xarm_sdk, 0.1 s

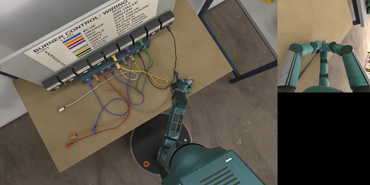R 306 -308 35, 5 -77 -63, -84 -38 39, 6, tips 0 -14 152, 4 2 148, -13 8 152. Base. Camera 269 62 1281, 11 -6 -99, -51 -86 0
arm.set_servo_cartesian([306.2, -308.4, 34.6, 148.2, -42.2, -43.4])
arm.set_gripper_position(34)
arm.move_thumb(0.0, -14.2, 151.5)
arm.move_index(3.7, 2.1, 147.5)
arm.move_middle(-13.1, 7.6, 151.6)
base.move(0.0, 0.0, 0.0)

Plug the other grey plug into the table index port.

arm.set_servo_cartesian([311.1, -310.1, 80.5, 145.1, -42.7, -35.6])
arm.set_gripper_position(0)
arm.move_thumb(0.0, -8.2, 149.5)
arm.move_index(4.8, 3.2, 148.5)
arm.move_middle(-5.1, 2.6, 147.6)
